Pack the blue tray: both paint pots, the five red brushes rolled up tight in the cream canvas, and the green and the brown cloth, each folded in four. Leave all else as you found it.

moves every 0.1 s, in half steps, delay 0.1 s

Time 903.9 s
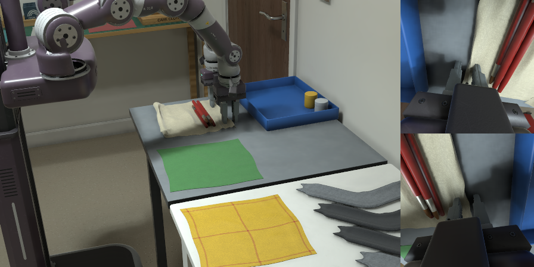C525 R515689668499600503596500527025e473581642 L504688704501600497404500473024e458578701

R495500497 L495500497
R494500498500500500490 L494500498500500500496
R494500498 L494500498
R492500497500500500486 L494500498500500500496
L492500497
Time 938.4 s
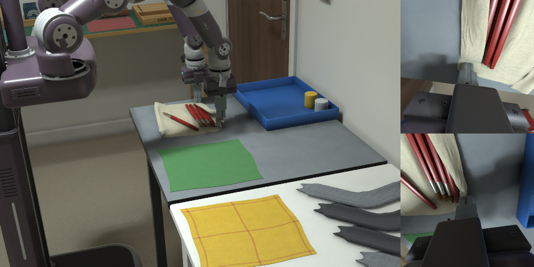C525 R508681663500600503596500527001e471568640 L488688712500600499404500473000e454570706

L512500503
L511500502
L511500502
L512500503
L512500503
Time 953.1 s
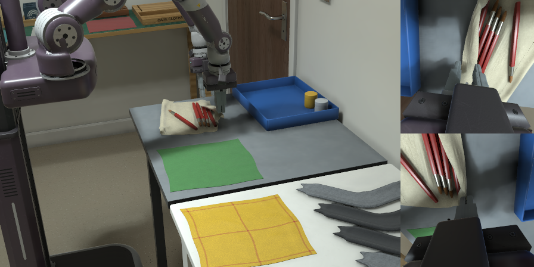C525 R508676662499600503597500526001e470564639 L498675695508596474404500473026e452564703

L515496467483500496500
R499496497 L515498467484500495503
R499496497 L512498470486500496500
R498494499 L510496473486500496500
L506498480491500496500
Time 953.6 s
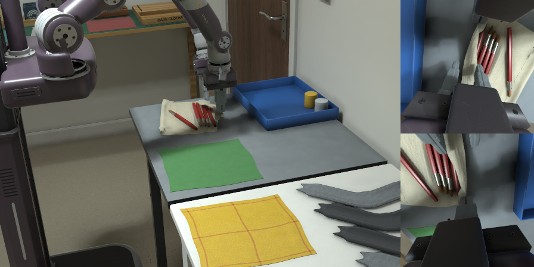C525 R508676662499600503597500526001e470563639 L502675687511592462404500473033e453567703

L503498488494500498500
R498498499
hold
L498500499
hold
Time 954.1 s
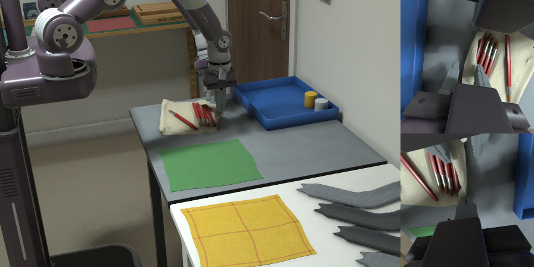C525 R508675662499600503597500526001e470563639 L503675685511591459404500473033e453568703

hold
R500500500 L499496502
R502502501 L498496503503500499500
R506504502 L499498509506500502500
R511506502 L500498512509500501497
R515510503500498500500 L500498514511500502500
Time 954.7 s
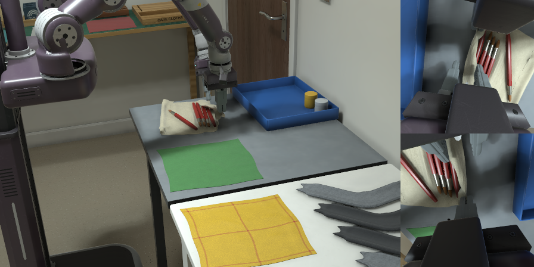C525 R509676662499600503597500526001e470565639 L503675687511592462404500473033e453568703

R517512504 L501496517512502503496
R516512505 L501498517512502503500
R514514504 L501500520512500503495
R514516504 L500502522514500504500
R515516503 L500502522515500503495
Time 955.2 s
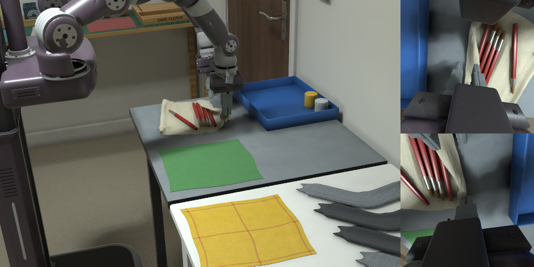C525 R514680663499600503596500527001e472571640 L504675692508595471404500473022e454567702

R513516502 L502502523515500503500
R512514503 L504502524515500503495
R514514504 L502504523516500505500
R514514504 L503504521517500504496
R517512504 L502504518515498503500
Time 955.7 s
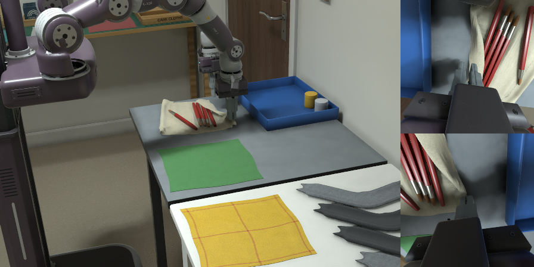C525 R518685664499600503596500527001e474578640 L505676698504599484404500474005e455568701

R518508502 L503504514512498503495
R518506502 L504506512512500503500
R515506503 L502506511511500502500
R511504502 L502502508509500501500
R504502501 L499500504
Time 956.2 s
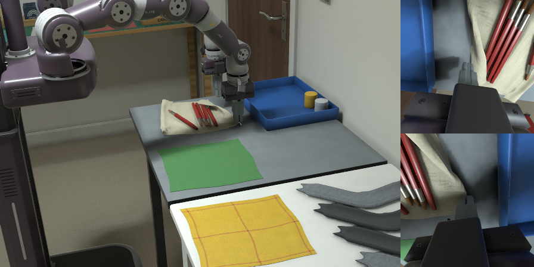C525 R522687665499600503596500527001e475584640 L506678701502600495404500473000e456571699

hold
R500498500 L497500501
hold
hold
hold
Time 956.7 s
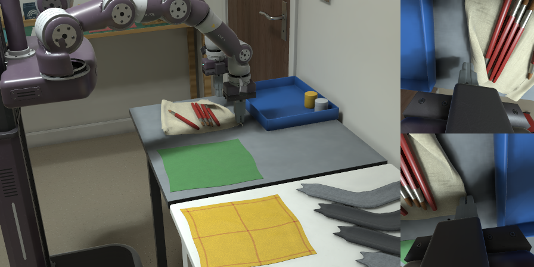C525 R523687665499600503596500527001e475585640 L506678702502600496404501473000e456571699

hold
hold
hold
hold
L501498496
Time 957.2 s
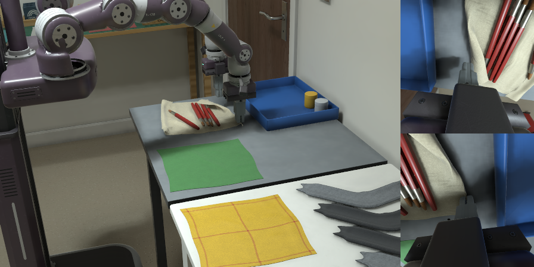C525 R523687665499600503596500527001e475585640 L506678702502600496404501473000e456571699

L501498491497500501500
L505500484494500498500
L509500479489500498500
L511500476488500497500
L510502473486500496500
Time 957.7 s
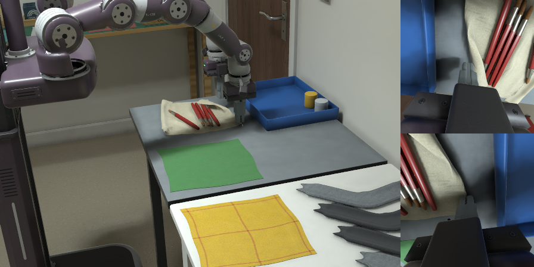C525 R523687665499600503596500527001e475585640 L508679698503599490404500473000e457573699

L510508470486500496500
L509510472488500497500
L506510476488500497500
L503510478488500497500
L502506482
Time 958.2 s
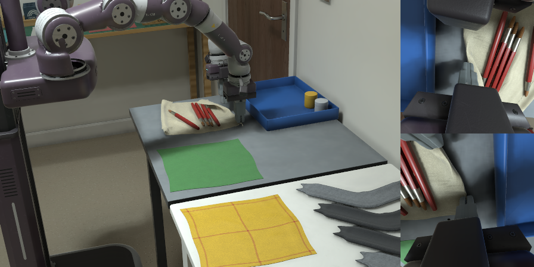C525 R523687665499600503596500527001e475585640 L511682691505598479404499473000e457577699

L500502488497500498500
L499500494
L498500499498500499500
hold
hold
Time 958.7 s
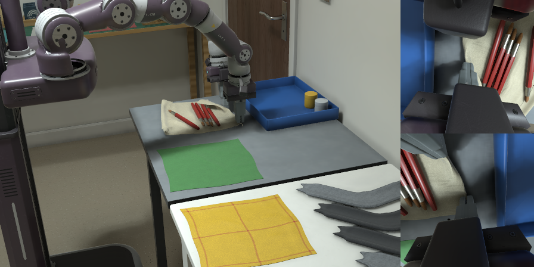C525 R523687665499600503596500527001e475585640 L511682690506597477404500473000e458578699

L496498502502500501500
L497498505506500502500
L495500511511500502500
L493502514512500503500
L493504514514500504500
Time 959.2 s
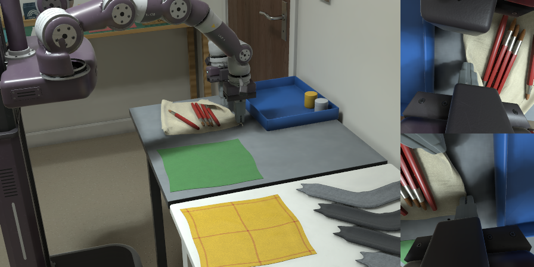C525 R523687665499600503596500527001e475585640 L510683692504598483404500473000e458577698

L494506513512500503500
L493512510509500501500
L493514507507500500500
L495514504504500501500
L496512502
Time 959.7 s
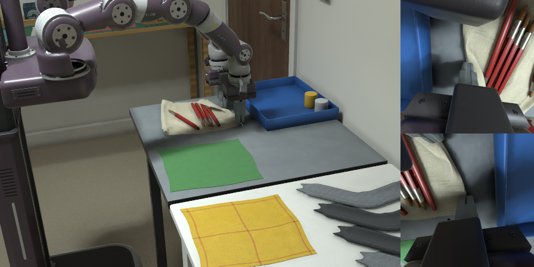C525 R523687665499600503596500527001e475585640 L509686694503600490404500473000e458580697

L496510502502500501500
L494510501
L496508499
hold
hold
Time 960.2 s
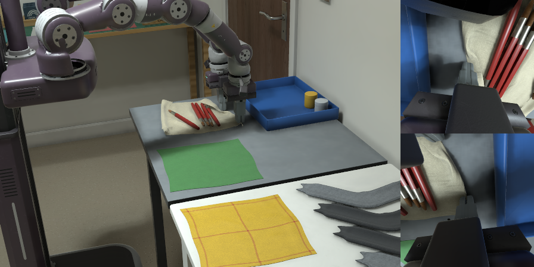C525 R523687665499600503596500527001e475585640 L509688695502600491404500473000e458581697

hold
hold
L498500499
hold
L498500499
L498500499
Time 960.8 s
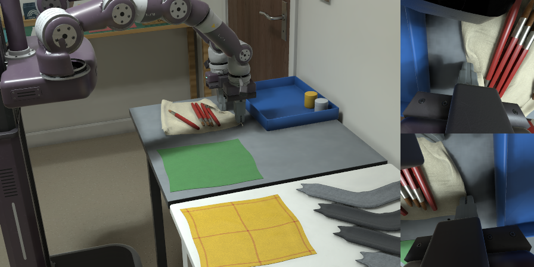C525 R523687665499600503596500527001e475585640 L509688695502600491404500473000e458581697

L498502499
L500502500
L503502502
L507500504
L511500505
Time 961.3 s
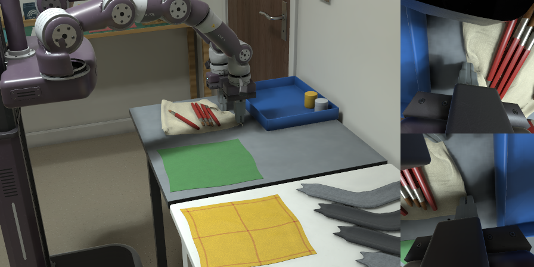C525 R523687665499600503596500527001e475585640 L510689695502600491404499473000e458583697

L511502505
L509500504
L509500504
L509500504
L509500504
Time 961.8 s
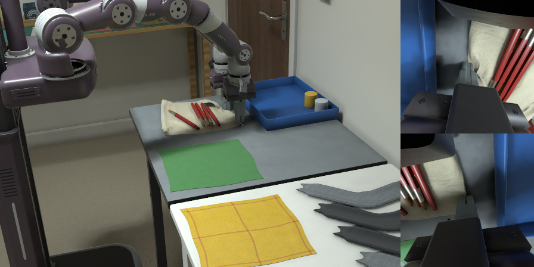C525 R523687665499600503596500527001e475585640 L513689696502600491404499473000e459586697

L509500504
L507500504
hold
L500500500
hold
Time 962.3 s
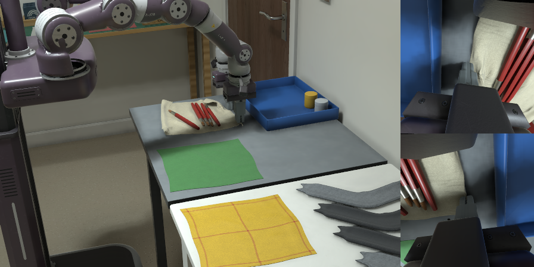C525 R523687665499600503596500527001e475585640 L515689697502600491404499473000e459588698

hold
L500500500
L503500502
L506500502
L508500503
L508500503
L508500505
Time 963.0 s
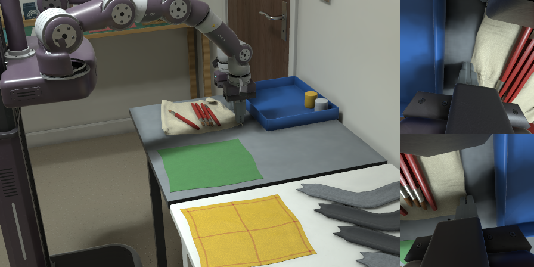C525 R523687665499600503596500527001e475585640 L517689698502600491404499473000e459591698

L508500505
L511500505
L505500503
L503500502
hold
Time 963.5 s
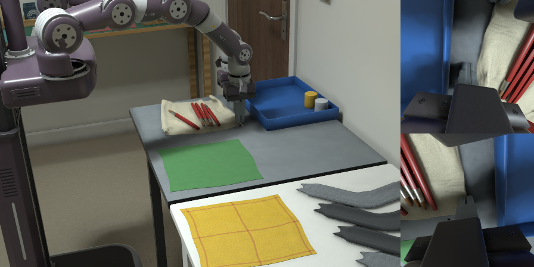C525 R523687665499600503596500527001e475585640 L519689699502600491404499473000e459594699

hold
L497496501
L497492501
L496486502503500499500
L493480503
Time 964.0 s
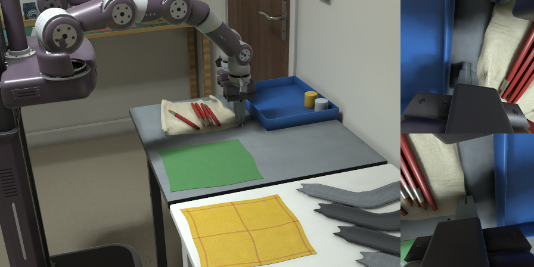C525 R523687665499600503596500527001e475585640 L519688699502600492404500473000e459592699

L492474502503500499500
L488476504503500499500
L485480509503502499500
L480486516503500499500
L478492519503500502500
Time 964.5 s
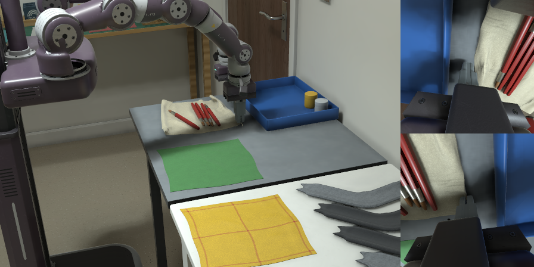C525 R523687665499600503596500527001e475585640 L516683701503600494404501473000e459583699

L478494519
L478494519502500501500
L478494519503500499500
L476498518
L480502516503500502500
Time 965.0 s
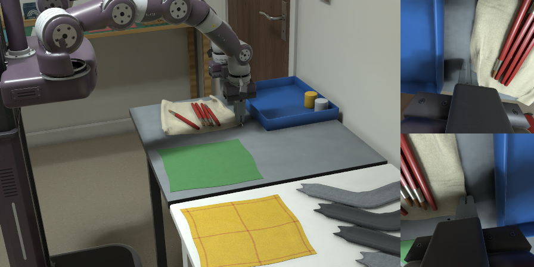C525 R523687665499600503596500527001e475585640 L511682706502600496404501474000e458578702

L485510512
L488518507503500499500
L491520503503500499500
L492518502
L494512501
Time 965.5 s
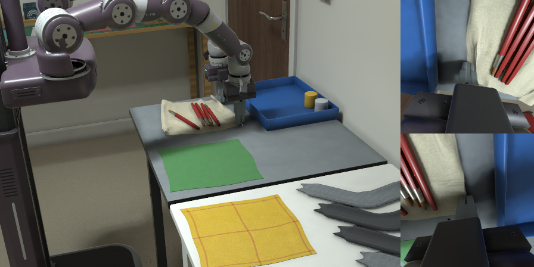C525 R523687665499600503596500527001e475585640 L508686708501600498404501474000e458580702

L496508499
hold
hold
L497498501
hold
hold
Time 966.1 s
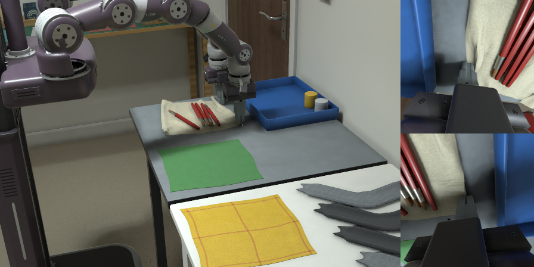C525 R523687665499600503596500527001e475585640 L507688708501600498404501474000e458581702

L498500499
hold
L498500499
L498500499
L498502499
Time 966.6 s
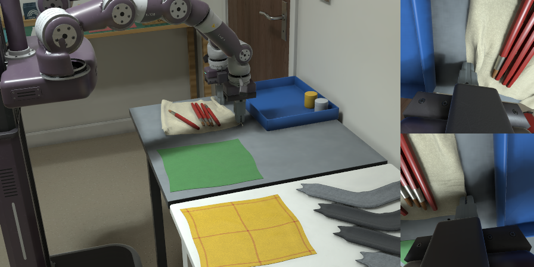C525 R523687665499600503596500527001e475585640 L508688708501600498404501474000e458581702

hold
L502502501
L506502502
L509500504
L511500505
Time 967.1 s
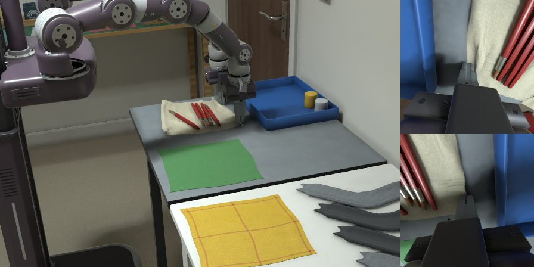C525 R523687665499600503596500527001e475585640 L509689709501600498404501473000e458583703

L509502504
L509502504
L509500504
L511500505
L509500504
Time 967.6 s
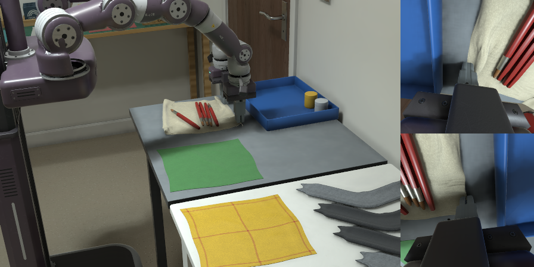C525 R523687665499600503596500527001e475585640 L512689710501600498404500473000e458586703

L507500504
L505500503
hold
hold
hold
